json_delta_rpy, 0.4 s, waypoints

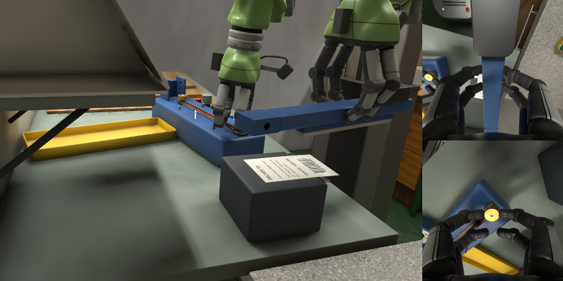R 539 191 73, 6 -6 -100, 70 72 0, 20, tips 18 -19 131, 18 17 131, -18 14 130, -18 -15 130. L 483 396 160, 0 0 -100, 1 100 0, 29, tips 18 22 146, 18 -22 146, -18 -23 146, -18 22 146. Base. Camera 926 732 292, -50 -79 -35, -85 52 5

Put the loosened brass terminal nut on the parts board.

{"right": {"position": {"x": 2.2, "y": 2.4, "z": -0.3}, "rotation": {"roll": -0.1, "pitch": 0.3, "yaw": 12.1}, "grip": 0.03, "thumb": {"thumb_x": 0.0, "thumb_y": 4.7, "thumb_z": -2.4}, "index": {"index_x": 0.0, "index_y": -5.2, "index_z": -2.8}, "middle": {"middle_x": 0.0, "middle_y": -4.0, "middle_z": -1.8}, "ring": {"ring_x": 0.0, "ring_y": 4.0, "ring_z": -1.9}}, "left": {"position": {"x": 0.1, "y": 0.3, "z": 1.0}, "grip": 0.11, "thumb": {"thumb_x": -0.1, "thumb_y": -33.1, "thumb_z": -17.0}, "index": {"index_x": 1.0, "index_y": 44.9, "index_z": -26.0}, "middle": {"middle_x": 1.0, "middle_y": 46.1, "middle_z": -28.0}, "ring": {"ring_x": 1.0, "ring_y": -45.9, "ring_z": -28.0}}, "base": {"forward": 0.1, "left": 0.0, "turn_left": 0.0}}
